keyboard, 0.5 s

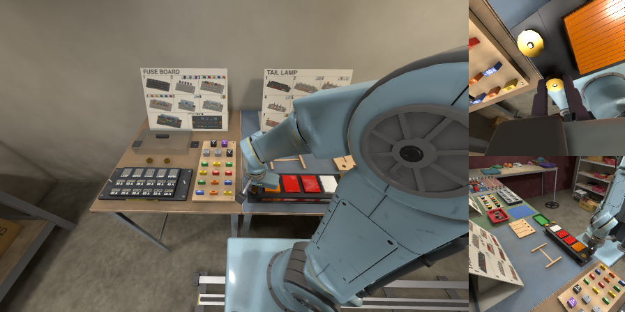R 61 502 286, 0 100 -1, 96 0 -27, 23. Base. Camera 575, 0 76 66, 100 0 0

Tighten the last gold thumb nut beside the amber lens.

> d8 w8 e57 x9
